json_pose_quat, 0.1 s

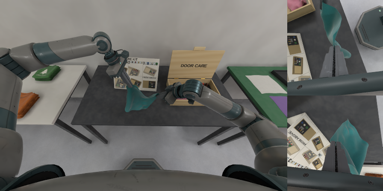R 542 -98 235, 45 44 -78, -79 60 -12, 2. L 553 80 328, -3 -35 -94, -97 22 -5, 3. Base. Head 0 52. Camera 131 0 769, 61 0 -79, 0 -100 0
{"right": {"position": [0.542, -0.098, 0.235], "rotation": [0.321, -0.437, 0.835, 0.096], "gripper": 0.002}, "left": {"position": [0.553, 0.080, 0.328], "rotation": [0.123, 0.609, -0.773, 0.131], "gripper": 0.003}, "base": [0.000, 0.000, 0.000], "head": [0.000, 0.906]}

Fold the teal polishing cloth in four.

{"right": {"position": [0.533, -0.102, 0.248], "rotation": [0.258, -0.508, 0.817, 0.087], "gripper": 0.003}, "left": {"position": [0.542, 0.086, 0.317], "rotation": [0.152, 0.614, -0.758, 0.163], "gripper": 0.004}}
